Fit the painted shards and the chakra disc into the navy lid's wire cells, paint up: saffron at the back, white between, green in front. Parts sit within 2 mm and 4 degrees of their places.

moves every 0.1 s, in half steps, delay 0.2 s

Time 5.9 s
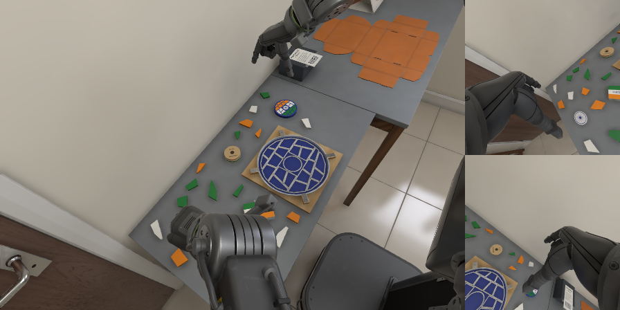C556 R515602380500600500419500559060t513489603i513589604m505537562r492534557l482532552e607555390 L477614285500600500581500441060t513511603i513411604m505464562r492466556l482468550e517561199

L443512443523460489500e508546463
L431524430529450483500e510560457
L424542422533442478500e505582458
L421566421538436470500e503600459
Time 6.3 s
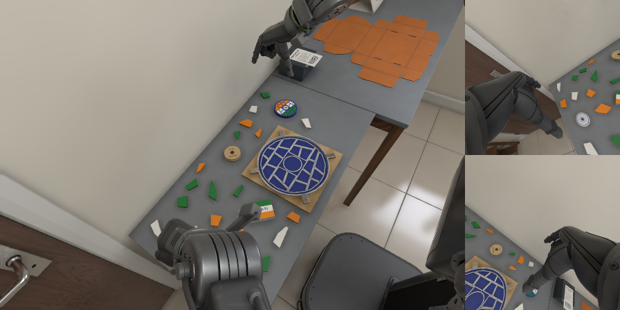C556 R515602380500600500419500559060t513489603i513589604m505537562r492534556l482532550e607554390 L471615280504600508588501453060t513511603i513411604m505464562r492466556l482468550e518566194

L425594428540432465500e496618470
L433622449543432458500e486632485
L447650480540434453500e476646507
L465670523537442448500e463654536
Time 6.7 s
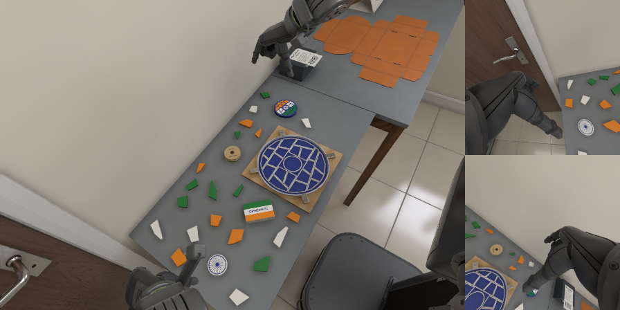C556 R515602380500600500419500559060t513489603i513589604m505537562r492534556l482532550e607555390 L457627267513592536599490490060t513511603i513411604m505464562r492466556l482468550e518587186

L485682574530450448500e453654565
L504680625522460450500e440640598
L522666668512472453500e432616628
L537644696501482462500e428588657
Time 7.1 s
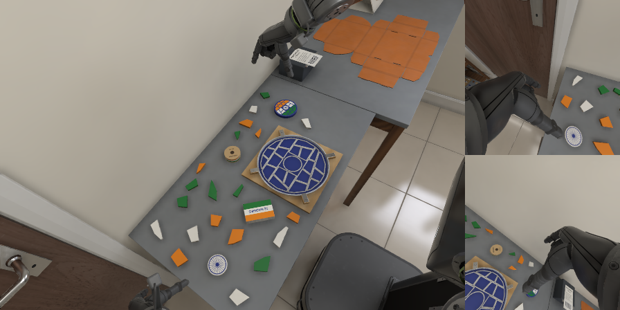C556 R515602380500600500419500559060t513489603i513589604m505537562r492534556l482532550e607554391 L451650269522579558592464514060t513511603i513411604m505464562r492466556l482468550e514606190

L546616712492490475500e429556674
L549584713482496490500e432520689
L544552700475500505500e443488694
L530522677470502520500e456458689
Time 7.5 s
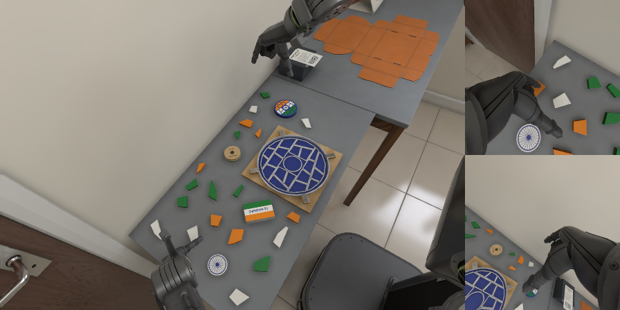C556 R515602380500600500419500559060t513489603i513589604m505537562r492534556l482532550e607554390 L455676299532569565578442523060t513511603i513411604m505464562r492466556l482468550e503622213

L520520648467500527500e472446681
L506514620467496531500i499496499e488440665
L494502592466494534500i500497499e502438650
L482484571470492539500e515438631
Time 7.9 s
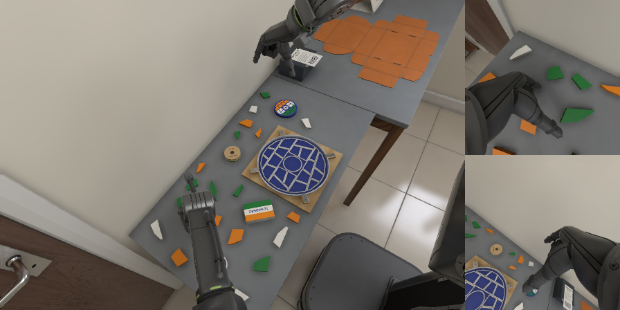C556 R516602379500600500419500559060t513489603i513589604m505537562r492534556l482532550e606554390 L460681328527580553582452532060t513511603i512412604m505464562r492466556l482468550e494618244

L471460554474492543500e519440612
L467442538482492543500i501501500e521440590
L468438528487492540500e520452574
L471446522490494534500e520460558
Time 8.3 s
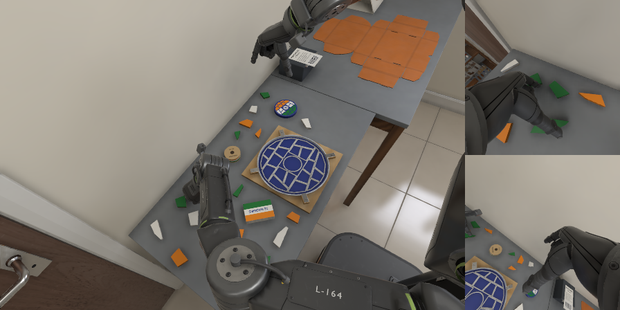C556 R515602380500600500419500559060t513489603i513589604m505537562r492534556l482532550e607554390 L457681342507592537588476541061t513511603i512410603m505464562r492466556l482468550e495607267

L480462517494496525500e516476539
L489478509e510488529
hold
hold
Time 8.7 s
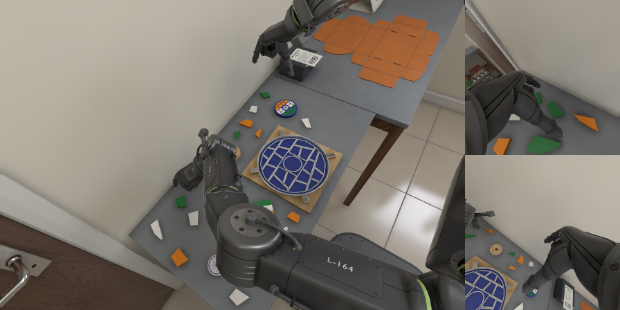C556 R515602380500600500419500559060t513489603i513589604m505537562r492534556l482532550e607554390 L451672346486594531589498546060t513511603i513411603m505464562r492466556l482468550e498599277

hold
hold
hold
hold
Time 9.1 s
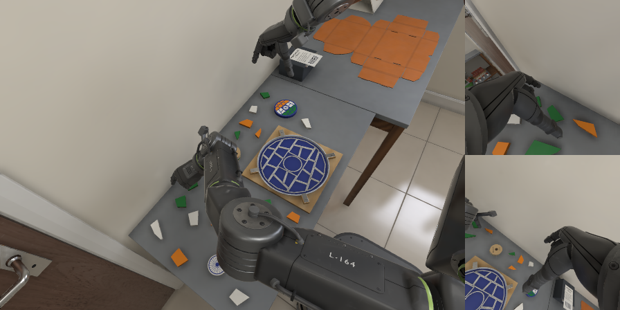C556 R515602380500600500419500559060t513489603i513589604m505537562r492534556l482532550e607554390 L450671347484594530589500546060t513511603i513411603m505464562r492466556l482468550e498599278

L502498496
L504496495
hold
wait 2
R512518505500494500500t500502501i500498501 L501500497t500498501i500507502
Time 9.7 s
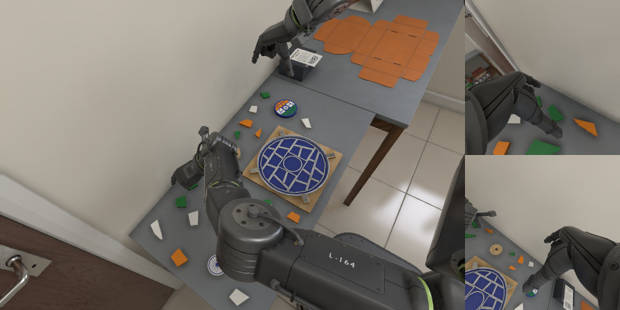C556 R515602380500600500419500559060t513489603i513589604m505537562r492534556l482532550e607554390 L451671346485594531589500546060t513511603i513411603m505464562r492466556l482468550e498598277

R523544512500486500500t500507501i500493501 L501502497t500493501i500512502
R543582526500474500500t500512501i500489501 L502506499t500488501
R557612538500466500500t500512501i500488501 L502508499t500488501i500506500
R571640546500456500500i500492499e577586556 L503508501i500505500
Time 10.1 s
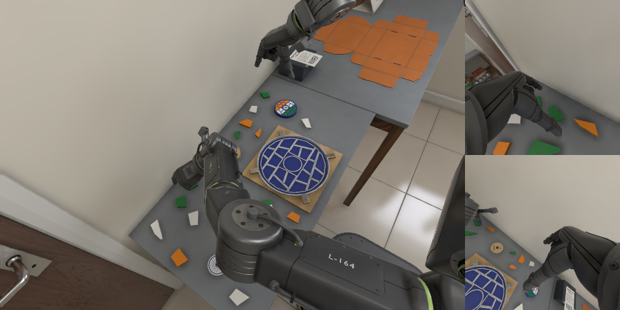C556 R517606381500600500417500555054t513493604i513583606m505537562r492534556l482532550e608556392 L451671346485594531589500546052t513507604i513420605m505464562r492466556l482468550e498598277

R581656550500450500500t500504499i500492499e586594551 L502504499498498501500t500496499
R586666551500448500500t500503498i500490499e588598543 Lt500501499
R586670551500448500500t500508499i500495500e586608535 Lt500503500i500505500m500500499r500500499l501499499
R586670551498448501500t500510500i500495500e582612526 L501502497t500501500i500501500m501500500r499500500l501500500
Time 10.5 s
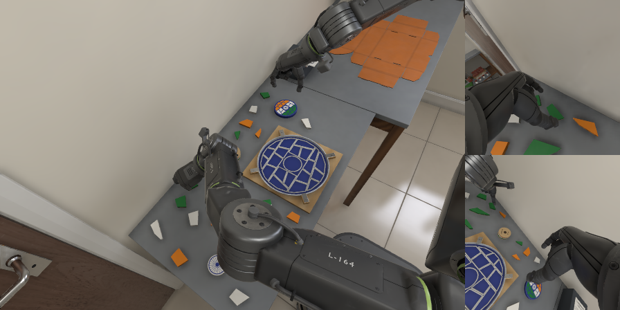C556 R528629389500600500406500533036t513504605i513570605m505537562r492534556l482532550e620568401 L451672346484594530589500546038t513496605i513426605m505464562r492466556l482468550e498600278

R584668552500448500500t500502500i500496500m500500499r500500499l500501499e569606515 L501506497t500498499r500500501
R581656550500450500500t499500500i500498500m501500500e552586506 L501512497t500499499m500500501r500500501
R573642545500454500500t500499500 L501516497t500498500
R558612535501464502500t500504500i500498500m500500499 L501524497t500498500i500503500m500500499r500500499
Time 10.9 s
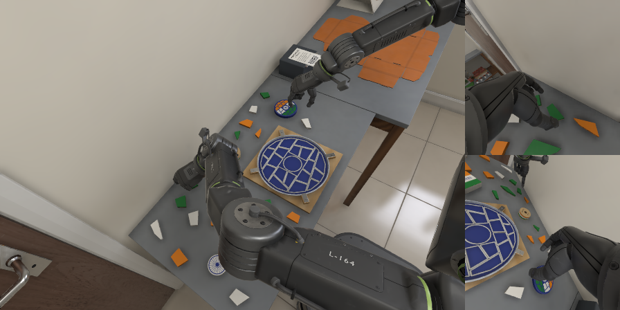C556 R544661399500600500400500499026t513511605i513564605m505537562r492534555l482533550e636590406 L451673346484594530588500547038t513496604i513428605m506464562r492466556l482468550e499600278

R541584527501474502500t500502500i499500500m499500500r500500501l501500501 L501528497i499500500m500499500
R524552514t500502500i500498500 L501528497
R510530506t500502500i500501500m500500501 L501520497i500498500
R504514500502498499500 L501512497
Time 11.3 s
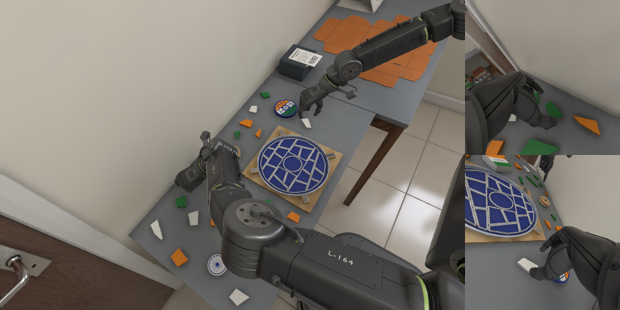C556 R552677405500600499402500482024t513513605i513563605m505537562r492534556l482533550e639598406 L451678347484594530588500547036t513494605i512428605m505463562r492466555l482468550e499604279

hold
hold
hold
hold
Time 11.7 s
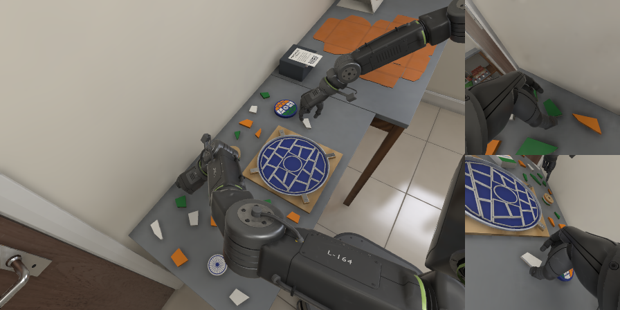C556 R552680405500600500402500481023t513515605i513564605m505537562r492534556l482533550e639598406 L451679347484594530588500547036t513494605i513427605m505463563r492466555l482468550e500605279

hold
R500498496
R499496494
hold
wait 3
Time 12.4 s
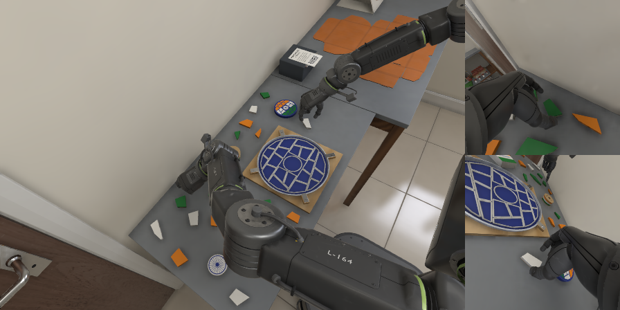C556 R552679405500600500402500481023t513515605i513564605m505537562r492534556l482533550e639598406 L451679347484594530588500547036t513494605i513427605m505463563r492466555l482468550e500605279

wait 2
L500512496
L498526497
L498536497503500501500
L496538498e511540507
L498532497
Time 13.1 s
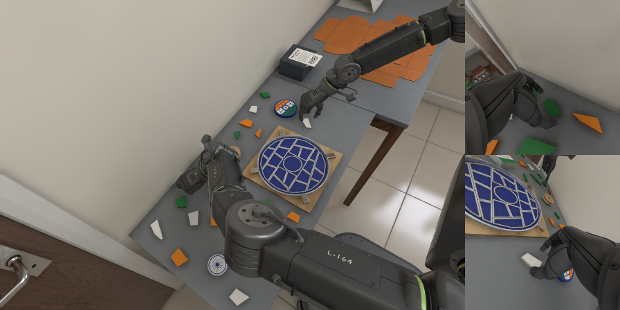C556 R552679405500600500402500481023t513515605i513564605m505537562r492534556l482533550e639598406 L451681346484594530588500547036t513494604i513427605m505463563r492466555l482468550e500606280

L500524496
L501514497
R501498497
Lt499500500
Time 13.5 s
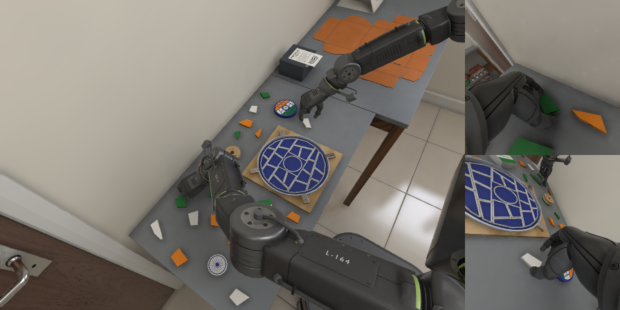C556 R552679404500600500402500481023t513515605i513564605m505537562r492534556l482533550e639598406 L450686346484594531588500547037t513494604i513427605m505463563r492466555l482468550e501611280

Lt498500500
Li499501500
hold
L501508497i499501500
L501504497t498500500
L501502497i499501500
L501498497
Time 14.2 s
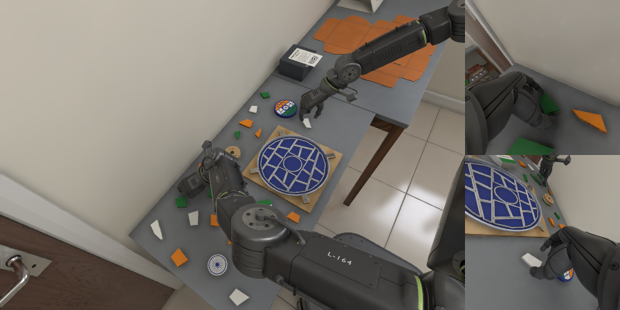C556 R552679404500600500402500481023t513515605i513564605m505537562r492534556l482533550e639598406 L450686346484594531588500547036t513494604i513427605m505463563r492466555l482468550e501611280

Lt499495500i500505500
hold
Li500505500
Lt500495500i500505500
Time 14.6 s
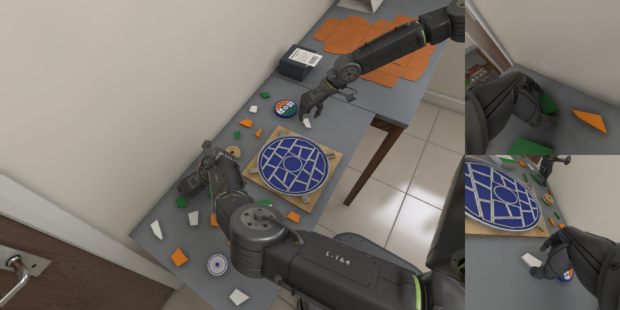C556 R552679405500600500402500481023t513515605i513564605m505537562r492534556l482533550e639598406 L450686346484594531588500547034t513493604i513429605m505463563r492466555l482468550e501611280

L501498497i500505500
Lt500496500i500505500
Lt500496500i500505500
Lt500496500i500505500
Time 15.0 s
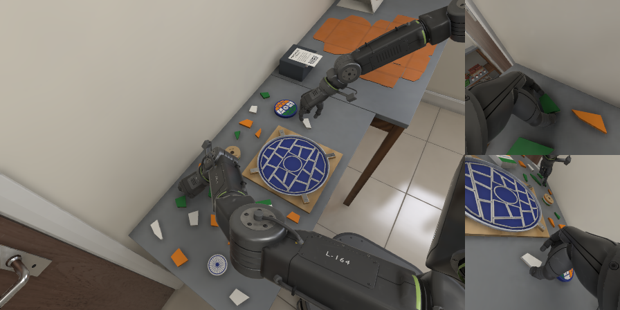C556 R552679405500600500402500481023t513515605i513564605m505537562r492534556l482533550e639598406 L450686346484594531588500547027t513488604i513435605m505463563r492466555l482468550e501611280

Lt500499500i500501500
Li500501500m500500499l500499499
L501494497r500500499
L501484497t499498500i500503500m500501498
L511464498500508500500
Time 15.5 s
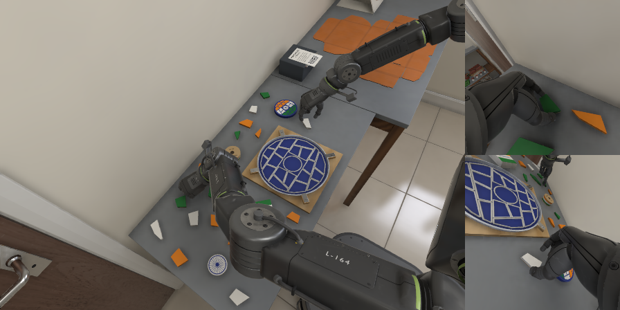C556 R552679405500600500402500481023t513515605i513564605m505537562r492534556l482533550e639598406 L450686346484594531588500547024t513487604i513437606m505463562r492466555l482467549e501611280

L528442500500522500500t500497500
L556430504500546500500
L586434507500570500500e466428430
L613448510499594498500e469436423
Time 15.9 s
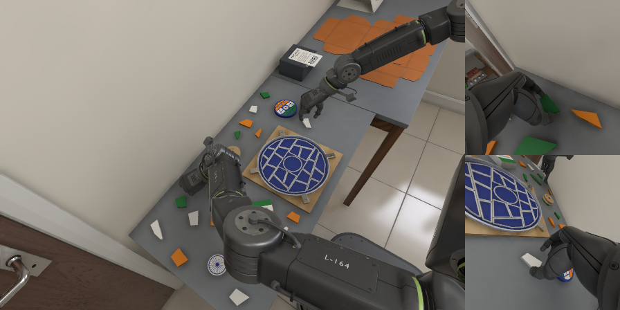C556 R552679405500600500402500481023t513515605i513564605m505537562r492534556l482533550e639598406 L454679347487594532593501537023t512487605i512438606m505464560r492466554l482467549e498605275

L634468514499612498500e474450429
L647484517499624498500e483466440
R501498497 L655494518499628498500e490472459
L656498520501630497500e497468483
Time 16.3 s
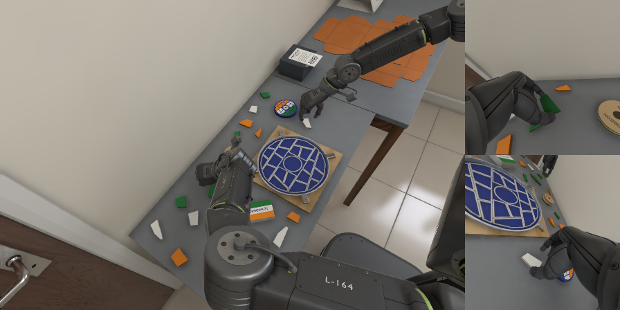C556 R552679404500600500402500481023t513515605i513564605m505537562r492534556l482533550e639598406 L471672349503594534599501489023t513487605i512438606m505464560r492466554l482467549e494597266

L657500519501630497500e504466511
L659498522501630497500e521438555
L660498524501630497500
L644496524502618499500e572400638
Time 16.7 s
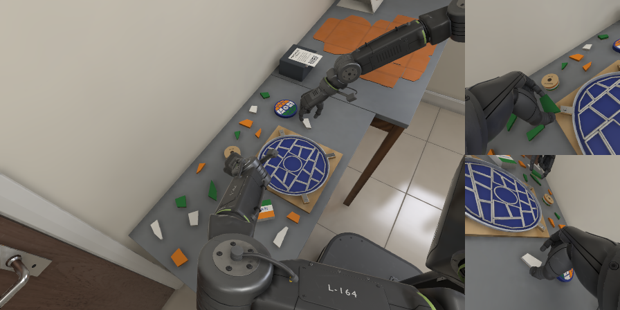C556 R552679404500600500402500481023t513515605i513564605m505537562r492534556l482533550e639598406 L497672353525594522566500425023t513487605i512438606m505464560r492466554l482467549e493592262

L618498519502600499500e571432625
L597502510499582498500e558466591
L589506505497574499500e543498570
L596512509497578499500e537522562
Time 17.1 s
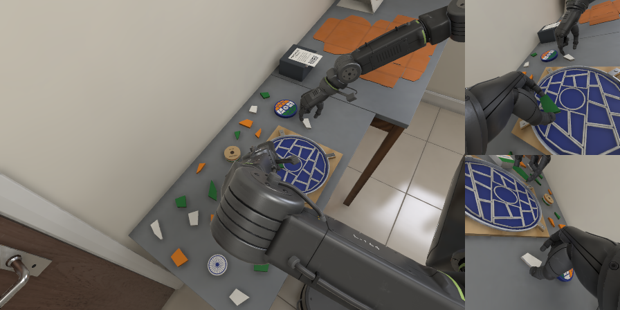C556 R552679405500600500402500481023t513515605i513564605m505537562r492534556l482533550e639598406 L521672357533594504508501400023t513487605i512438606m505464560r492466554l482467549e501578279

L608518513500586500500e536544565
L603528513500582500500e534558561
L586532512500568500500e531562552
L555532507500542500500e520554534
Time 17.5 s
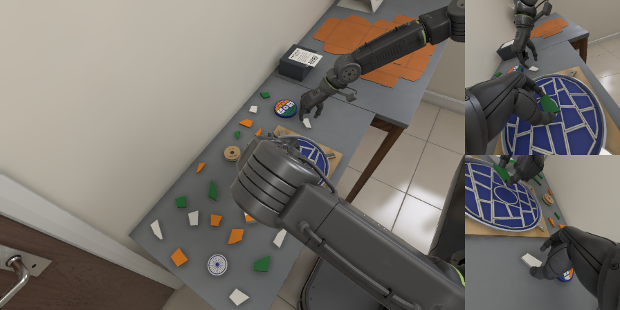C556 R552679404500600500402500481023t513515605i513564605m505537562r492534556l482533550e639598406 L537674358532594487462500407023t513487605i512438606m505464560r492466554l482467549e508580290

L529524502500522500500e509540515
L509514499e500528504
Le496518498
hold
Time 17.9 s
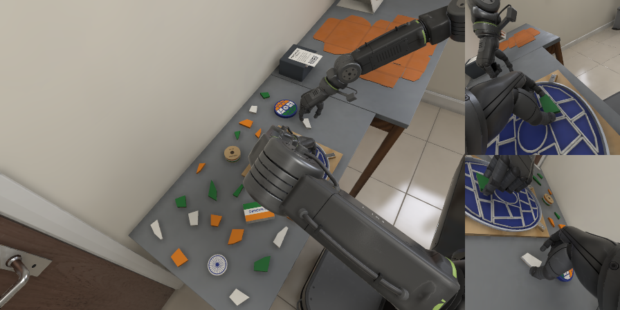C556 R552679405500600500402500481023t513515605i513564605m505537562r492534556l482533550e639598406 L546680360527594480440500420023t513487605i512438606m505464560r492466554l482467549e512588297

L501500497
hold
hold
hold
hold
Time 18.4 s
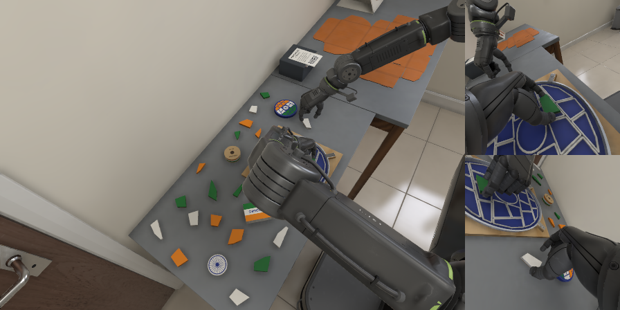C556 R552679405500600500402500481023t513515605i513564605m505537562r492534556l482533550e639598406 L546680360527594480440500420023t513487605i512438606m505464560r492466554l482467549e511590297

L498498497
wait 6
R501520497 L502504499
R501540497 L503510501
R501544497 L503514501
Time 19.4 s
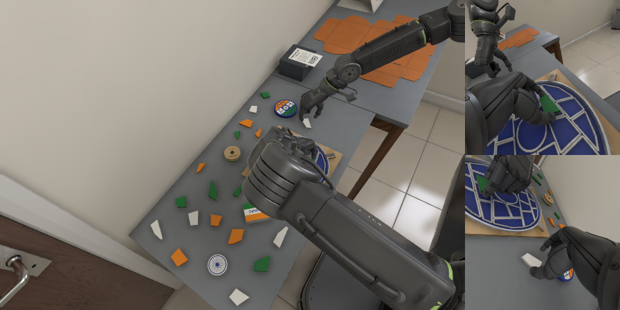C556 R552679405500600500402500481023t513515605i513564605m505537562r492534556l482533550e639598406 L545680360527594480440500420023t513487605i512438606m505464560r492466554l482467549e511590296

R501532497t500503500i500498500 L502514499t501498500i500502500e497524499
R501516497t500505500i500495500 Lt500499500i500501500e495518496
Rt500505500 Lt500501500i500499500
Rt500505500i500495500 Lt500502500i500499500
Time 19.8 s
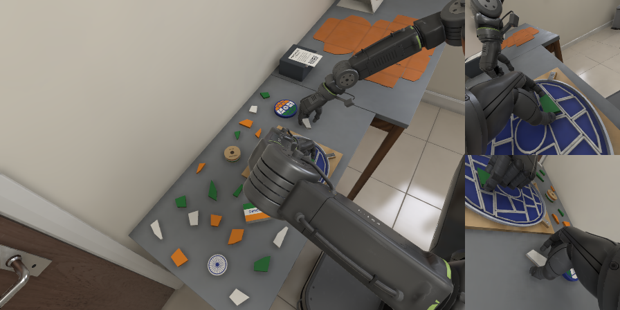C556 R552686405500600500402500481021t513516605i513563605m505537562r492534556l482533550e636601406 L546683360527594479440500420023t513487605i512438606m505464560r492466554l482467549e511593296

Rt500505500i500496500 Lt500502500i500498500
Rt500505500i500495500 Lt500503500i500497500
Rt500505500i500495500 Lt500504500i500494500m500500501
Rt500505500i500495500 Lt500501500r500500501l500500501
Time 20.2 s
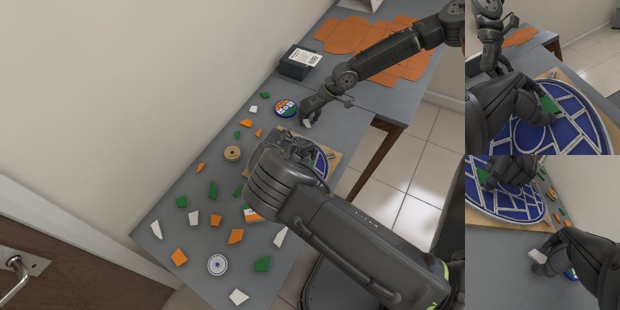C556 R552686405500600500402500481012t513522605i513557605m505537562r492534556l482533550e636601406 L546683360527594480440500420026t513489605i512436606m505464560r492466554l482467549e511594296

Rt500501500i500498500 Lm500500501
Rt500502499m500500499r500500499l500500499 Li500500499
R501498497 L501498497m500499501
R501488497i500499499r500500498 L501488497
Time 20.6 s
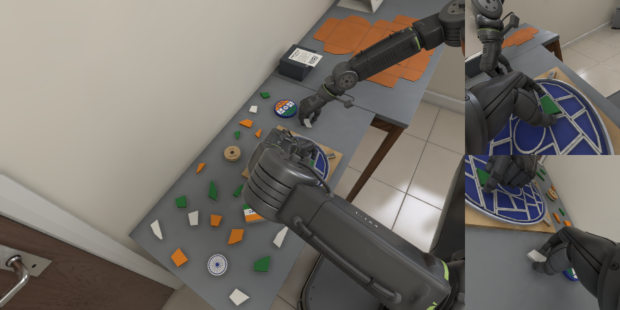C556 R552686405500600500402500481008t513524605i513554606m505537562r492534556l482533550e636601406 L546683360527594480440500420031t513491605i512431606m505464561r492466555l482467550e511594296

R499474494m500500499l500500499 L498476497500498500500t500497500i500503500
R494452478501506502500 L481460491500486500500t500495500i500505500e480472474
R485434455500514500500e513480499 L459450482500468500500i500505500
R472432421500526500500e498480501 L423450469500442500500t500495500i500505500
